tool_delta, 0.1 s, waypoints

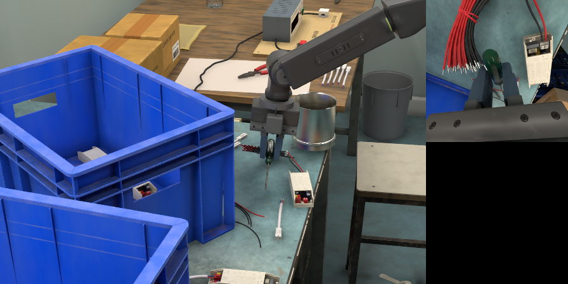R 103 692 1292, -11 99 -6, 99 10 -11, 18. Camera 767, -1 46 89, 100 2 0

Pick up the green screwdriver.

R486504461509530482482
